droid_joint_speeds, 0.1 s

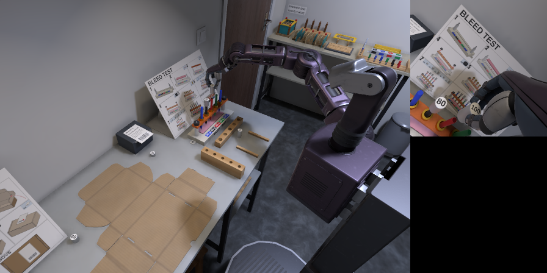R joints 111 27 -110 69 -86 54 -152, 655 -100 240, 0 0 -100, 96 27 0, 15, tips 13 25 104, 20 53 106, 5 53 105, -8 36 47, -18 35 43. Torso joints 711. Base. Camera -57 574 843, 54 -49 -69, -65 -76 3

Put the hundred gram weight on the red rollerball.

[0.04, 0.02, -0.22, 0.09, 0.06, -0.18, 0.07, 1.00, 0.000, 0.000, 0.000, 0.000, 0.000, 0.000, 0.000, 0.000, 0.000, 0.000, 0.000, 0.000, 0.000, 0.000, 0.000, 0.002, 0.000, 0.000, 0.00]
